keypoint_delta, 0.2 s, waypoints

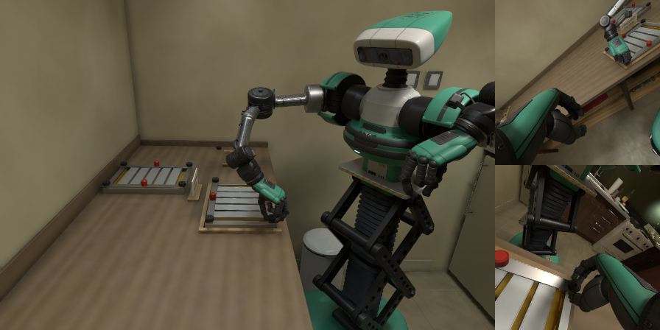R 90 523 857, 0 100 0, 98 0 -17, 20, tips 15 29 124, 24 64 125, 6 64 125, -10 40 63, -21 40 57. L 365 289 589, 1 100 1, 100 -1 4, 16, tips 15 -31 125, 23 -62 126, 7 -62 126, -10 -40 66, -21 -39 59. Base. Camera 573, 1 38 93, 100 -3 0

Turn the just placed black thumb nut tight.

R500498500521501508481500490t502516495i499495499m499490496r500500497l501500498 L500500500505499500496500500t500500500i500500500m500500500r500500500l500500499 B500500500
